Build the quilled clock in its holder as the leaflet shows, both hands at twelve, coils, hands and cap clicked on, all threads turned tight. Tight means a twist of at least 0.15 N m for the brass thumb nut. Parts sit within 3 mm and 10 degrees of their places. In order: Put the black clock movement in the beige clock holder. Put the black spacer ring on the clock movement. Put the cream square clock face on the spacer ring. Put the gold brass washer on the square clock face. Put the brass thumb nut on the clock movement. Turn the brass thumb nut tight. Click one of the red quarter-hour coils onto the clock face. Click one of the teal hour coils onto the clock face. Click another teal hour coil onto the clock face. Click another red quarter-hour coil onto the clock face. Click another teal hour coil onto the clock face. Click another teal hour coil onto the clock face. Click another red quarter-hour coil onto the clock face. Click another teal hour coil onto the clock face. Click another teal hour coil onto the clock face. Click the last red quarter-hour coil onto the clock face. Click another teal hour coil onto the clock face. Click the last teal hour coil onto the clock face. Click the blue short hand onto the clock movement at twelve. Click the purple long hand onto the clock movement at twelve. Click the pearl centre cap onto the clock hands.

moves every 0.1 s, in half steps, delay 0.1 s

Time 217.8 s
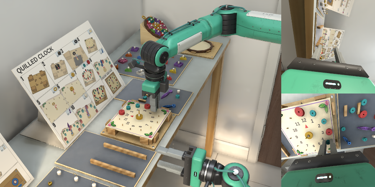C533 R506683499500600500542500591013e576626562 L506678436409500542500400499044e582701327

R503500501499500503500
R503498501
R503498501500500500500
R502500499
R502510499
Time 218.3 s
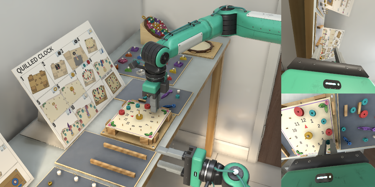C533 R506683499500600499542501591013e576626562 L506678436409500542500400499044e582701327

R502518499
R503520501
hold
R503508501
R503498501
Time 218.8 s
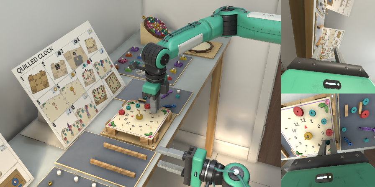C533 R506684499499600499542501591013e576627562 L506678436409500542500400499044e582701327

R502494499
R502492499
hold
hold
hold
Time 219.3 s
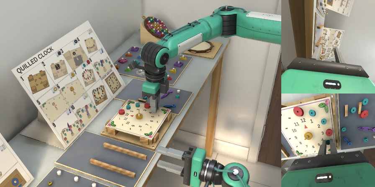C533 R506684499500600500542501591013e576626562 L506678436409500542500400499044e582701327

R503500501
R502504499
hold
R502500499500500500510
R502498499500500500506e500494500
hold
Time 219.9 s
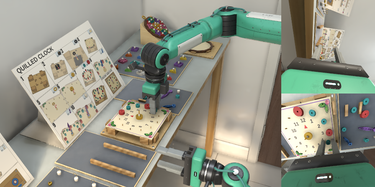C533 R506684499500600499542501591023e576626562 L506678436409500542500400499044e582701327

hold
R503496501
R501478502
R504456503
R518448518
